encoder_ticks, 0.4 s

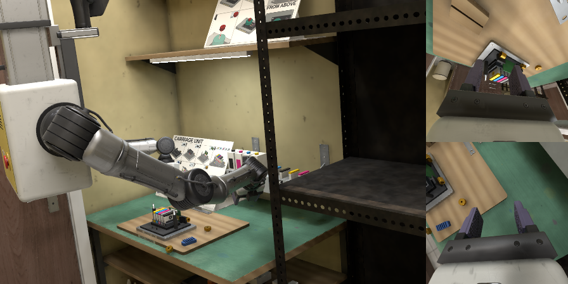R joints 50 -8 -33 41 58 -63 119, 660 88 136, 15 69 -71, 98 -21 0, 62. L joints 38 52 -43 79 77 -92 55, 501 416 130, -17 -24 -96, 65 -76 8, 53. Torso joints 494. Base. Camera -185 -1355 678, 45 87 -20, 87 -47 -10
2617,1962,1676,2519,2706,1336,3403,62,2482,2641,1556,2948,2929,1003,2671,53,494,0,0,2048

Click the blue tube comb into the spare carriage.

2617,1963,1676,2519,2706,1336,3403,62,2478,2611,1487,3133,2849,1023,2400,66,494,0,0,2048
